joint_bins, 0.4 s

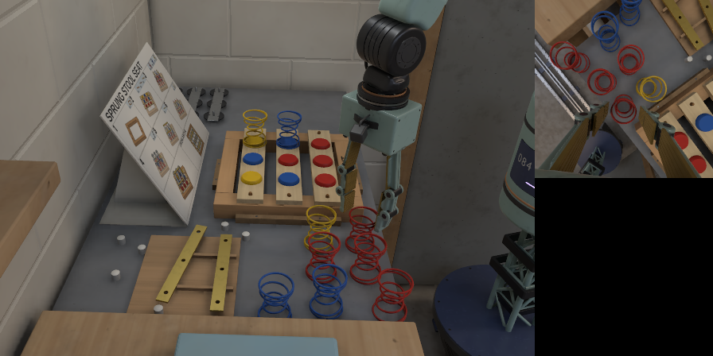R joints -14 38 115 0 26 -14, 698 169 945, 0 0 -100, 46 -89 0, 75. Torso joints 171. Base. Camera 1137 931 1575, -24 -80 -55, -96 28 2

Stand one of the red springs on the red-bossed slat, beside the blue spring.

128 128 128 127 129 129 81 128 128 128 128
